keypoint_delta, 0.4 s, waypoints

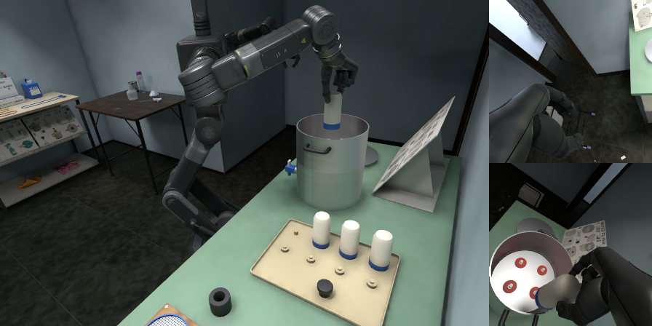R 236 252 825, 0 100 -1, 75 1 67, 26, tips 15 19 124, 15 76 125, 6 45 63, -10 42 56, -22 42 51. L 216 301 1594, 0 100 0, -100 0 -2, 26, tips 15 -26 124, 24 -67 125, 6 -67 125, -10 -41 66, -21 -39 60. Base. Camera 641, -4 48 88, 100 8 0

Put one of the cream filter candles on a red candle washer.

R571499577524501504481500498t502521495i502479495m500500500r500499501l501500500 L501501501505499499496499499t500500500i500499500m500500500r500500500l500500500 B500500500
